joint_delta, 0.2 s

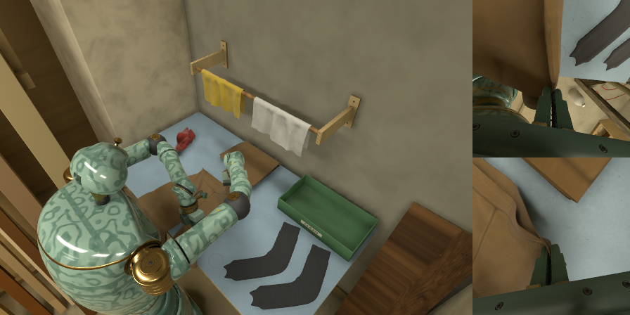R joints 97 6 -108 61 -106 87 -22, 567 -33 106, 2 2 -100, 77 -64 0, 4. L joints 90 6 -92 114 -119 80 -93, 282 -114 159, -12 -37 -92, 5 -93 36, 4. Torso joints 350. Base. Camera 0 -649 1158, 49 52 -70, 71 -70 -2

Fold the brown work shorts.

R505485512494497506583502 L523535523525543545466498 B500500500
